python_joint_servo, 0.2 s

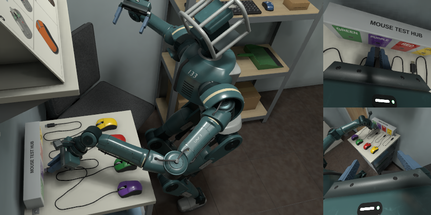R joints 91 60 -25 123 -70 91 20, 340 -178 338, 53 63 -57, 79 -61 6, 110. L joints 76 37 -68 74 -131 61 37, 710 249 42, 72 -2 -69, -2 -100 0, 15. Torso joints 271. Base. Camera 608 942 1051, -27 -64 -72, -95 29 10
right.servo_j([1.592, 1.040, -0.436, 2.148, -1.216, 1.583, 0.345])
right.gripper.move(0.110)
left.servo_j([1.327, 0.649, -1.187, 1.296, -2.278, 1.064, 0.647])
left.gripper.move(0.015)
torso.move(0.271)
base.move(0.000, 0.000, 0.000)

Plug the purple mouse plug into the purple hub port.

left.servo_j([1.325, 0.650, -1.187, 1.294, -2.278, 1.062, 0.645])
left.gripper.move(0.000)
